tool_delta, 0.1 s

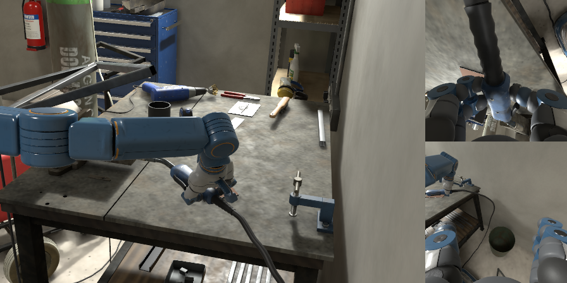R -273 332 442, 86 42 29, 32 1 -95, 115, tips 0 -72 116, 15 70 117, -15 70 117. L 17 536 925, -5 86 50, -80 27 -54, 30, tips 0 28 107, 15 -25 110, -16 -24 109. Camera 624, 2 40 91, 100 -5 0

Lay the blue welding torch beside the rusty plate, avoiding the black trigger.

R500500500 L526472495506506513485t500488493i500510493m501512493
